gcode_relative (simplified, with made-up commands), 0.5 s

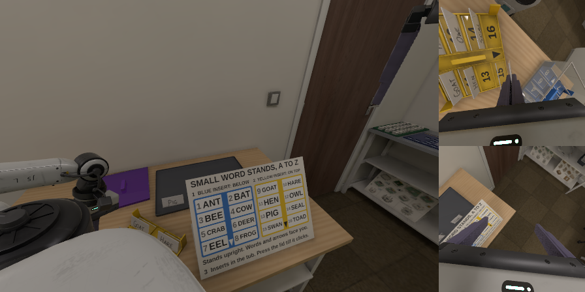R 561 36 521, 41 6 -91, 14 -99 0, 128. L 12 492 101, -34 -14 -93, -86 -35 37, 2. Base. Camera 129 68 589, 57 65 -50, 75 -66 0

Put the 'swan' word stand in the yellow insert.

T2 G91 G1 X0.4 Y-1.0 Z-18.4 A0.3 B0.5 C0.0 S0.0
